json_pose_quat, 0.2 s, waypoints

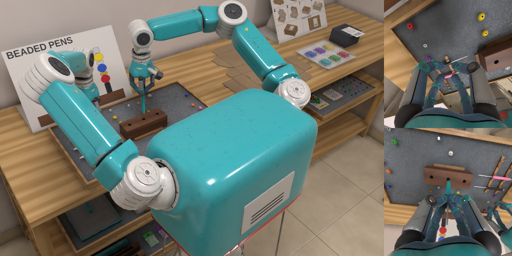R 464 -24 193, 1 -1 -100, 65 76 0, 0, tips 0 -5 123, 5 0 122, 0 6 123, -7 0 123. L 535 147 128, 0 -1 -100, 30 -96 1, 24, tips 0 19 123, 19 0 123, 0 -18 123, -19 0 123. Base. Camera -418 564 930, 56 -52 -65, -65 -76 6
{"right": {"position": [0.464, -0.024, 0.193], "rotation": [0.005, 0.349, 0.937, -0.002], "gripper": 0.000, "thumb": [0.000, -0.005, 0.123], "index": [0.005, 0.000, 0.122], "middle": [0.000, 0.006, 0.123], "ring": [-0.007, 0.000, 0.123]}, "left": {"position": [0.535, 0.147, 0.128], "rotation": [0.003, 0.989, 0.149, -0.002], "gripper": 0.024, "thumb": [0.000, 0.019, 0.123], "index": [0.019, 0.000, 0.123], "middle": [0.000, -0.018, 0.123], "ring": [-0.019, 0.000, 0.123]}, "base": [0.000, 0.000, 0.000]}

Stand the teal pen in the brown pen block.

{"right": {"position": [0.464, -0.023, 0.191], "thumb": [0.000, 0.001, 0.120], "index": [-0.004, 0.000, 0.117], "middle": [0.001, -0.002, 0.118], "ring": [0.000, 0.000, 0.120]}, "left": {"rotation": [0.004, 0.989, 0.149, -0.002], "gripper": 0.023, "index": [0.018, 0.000, 0.123], "ring": [-0.018, 0.000, 0.123]}}
